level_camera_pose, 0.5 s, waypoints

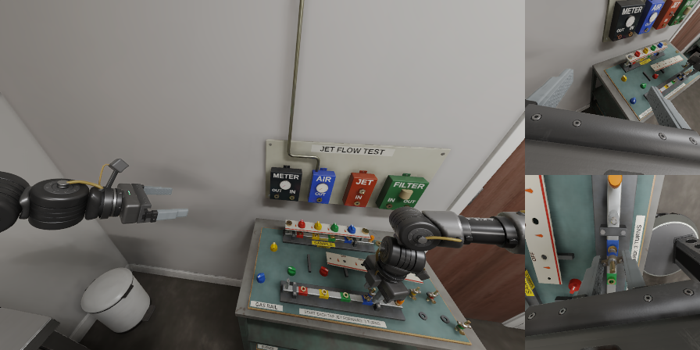R 348 615 261, 0 100 0, 12 0 -99, 29. L -245 327 367, 65 49 58, 67 -1 -74, 110. Base. Camera 714, 0 55 84, 100 0 0
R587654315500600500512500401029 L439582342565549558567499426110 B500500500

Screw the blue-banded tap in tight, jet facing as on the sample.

R587654315500600500517500402041
